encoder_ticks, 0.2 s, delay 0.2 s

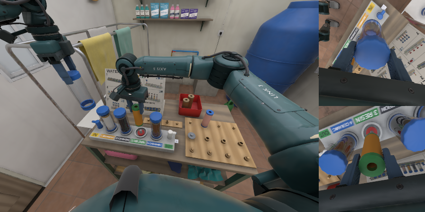R joints 95 11 -93 81 -84 89 -81, 478 6 218, 0 0 -100, 49 87 0, 40. L joints 116 32 -100 69 -71 102 128, 541 217 377, 0 0 -100, 100 1 0, 57. Torso joints 466. Base. Head -13 42. Camera 111 -19 560, 72 -16 -67, -22 -98 0
3134,2176,993,2975,1090,3061,1131,40,3368,2417,915,2837,1241,3207,3503,57,466,0,0,2048,1902,2526

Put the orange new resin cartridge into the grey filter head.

3077,2178,957,2978,1041,3006,1132,0,3368,2417,915,2837,1241,3207,3503,47,466,0,0,2048,1902,2526
